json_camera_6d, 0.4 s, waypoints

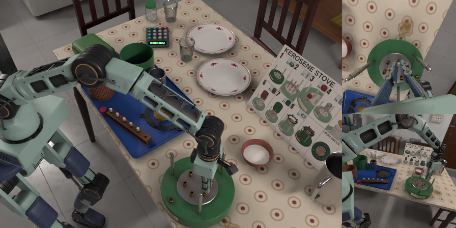R 117 232 1189, 5 66 75, -38 71 -60, 11. Base. Camera 1958, -2 -65 -76
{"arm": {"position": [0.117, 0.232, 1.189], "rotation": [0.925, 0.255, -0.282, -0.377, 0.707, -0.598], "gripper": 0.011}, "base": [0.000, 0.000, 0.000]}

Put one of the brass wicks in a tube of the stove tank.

{"arm": {"position": [0.115, 0.250, 1.212], "rotation": [0.926, 0.270, -0.264, -0.376, 0.709, -0.596], "gripper": 0.006}, "base": [0.000, 0.000, 0.000]}
